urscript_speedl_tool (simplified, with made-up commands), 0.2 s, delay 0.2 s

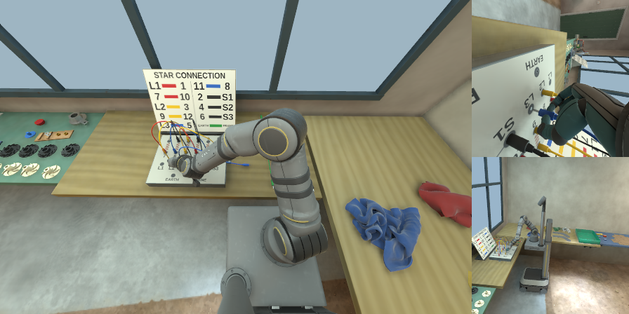R -241 594 368, 1 72 69, -100 -1 2, 3, tips 16 26 90, 16 45 92, 6 37 53. Base. Head 0 57. Camera 664, 0 84 54, 100 0 0

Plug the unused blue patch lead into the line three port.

speedl(in_tool([0.010, 0.003, 0.008, 0.00, 0.00, 0.00]), a=5)
rq_move(255)
set_thumb([0.000, 0.000, 0.000])
set_index([0.000, 0.000, 0.000])
set_middle([0.000, 0.000, 0.000])
set_base([0.000, 0.000, 0.00])
set_head([0.00, 0.00])
